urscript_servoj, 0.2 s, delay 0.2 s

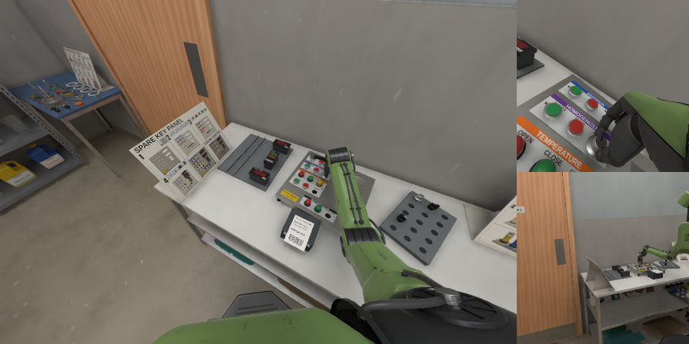R joints 28 22 77 -74 33, 614 -380 82, 0 0 -100, 79 -61 0, 6, tips 8 31 125, 22 60 125, 7 45 71, -10 41 64. Torso joints 810. Base. Camera 127 -9 702, 64 -7 -76, -10 -99 0
servoj([0.4828, 0.3762, 1.3465, -1.2921, 0.5762])
rq_move(238)
set_thumb([0.008, 0.031, 0.125])
set_index([0.022, 0.060, 0.125])
set_middle([0.007, 0.045, 0.071])
set_ring([-0.010, 0.041, 0.064])
set_torso([0.810])
set_base([0.000, 0.000, 0.0000])

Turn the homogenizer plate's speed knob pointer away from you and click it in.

rq_move(221)
set_thumb([0.007, 0.026, 0.125])
set_index([0.023, 0.065, 0.126])
set_middle([0.007, 0.045, 0.070])
set_base([0.000, 0.000, -0.0001])
